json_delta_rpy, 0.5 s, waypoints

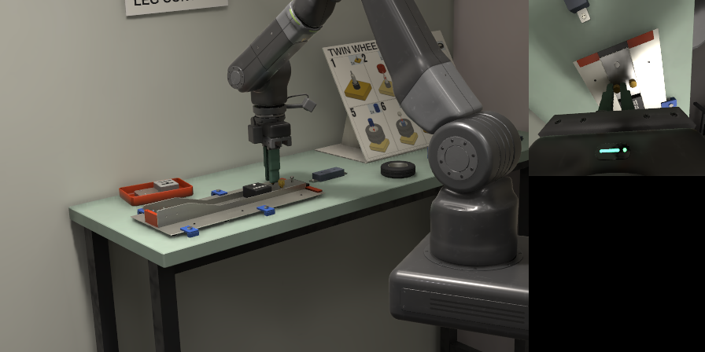R 534 -178 40, 0 0 -100, -76 64 0, 11. Camera -296 1410 535, 45 -85 -27, -89 -46 -5

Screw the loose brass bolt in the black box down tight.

{"arm": {"position": {"x": 0.1, "y": 0.1, "z": 0.2}, "rotation": {"roll": -0.1, "pitch": 0.1, "yaw": -60.5}, "grip": 0.00}}
